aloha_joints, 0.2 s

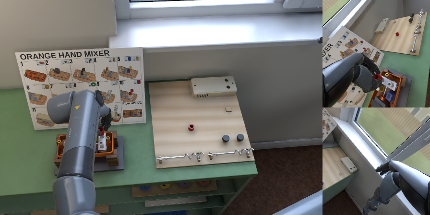R joints 25 90 27 107 -89 104 -157, 421 -331 405, 0 0 -100, 100 0 0, 96, tips 17 -13 122, 29 106 123, 6 107 125, -18 107 121. L joints 103 86 -107 93 130 -57 -40, 583 349 159, -12 11 -99, -57 80 16, 13, tips 17 -33 123, 25 -63 124, 6 -62 124, -14 -43 56. Torso joints 602. Camera 104 381 1011, 48 -24 -84, -41 -91 4
[1.798, 1.504, -1.869, 1.623, 2.266, -0.999, -0.707, 0.14, 0.017, -0.033, 0.123, 0.025, -0.063, 0.124, 0.006, -0.062, 0.124, -0.014, -0.043, 0.056, 0.429, 1.576, 0.469, 1.861, -1.550, 1.812, -2.734, 1.00, 0.017, -0.013, 0.122, 0.029, 0.106, 0.123, 0.006, 0.107, 0.125, -0.018, 0.107, 0.121, 0.602]

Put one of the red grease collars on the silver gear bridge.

[1.791, 1.515, -1.863, 1.625, 2.278, -0.989, -0.721, 0.00, 0.018, -0.042, 0.120, 0.025, -0.057, 0.123, 0.006, -0.058, 0.122, -0.013, -0.043, 0.056, 0.429, 1.577, 0.468, 1.861, -1.550, 1.812, -2.734, 1.00, 0.017, -0.013, 0.122, 0.029, 0.106, 0.124, 0.006, 0.107, 0.125, -0.018, 0.107, 0.121, 0.601]
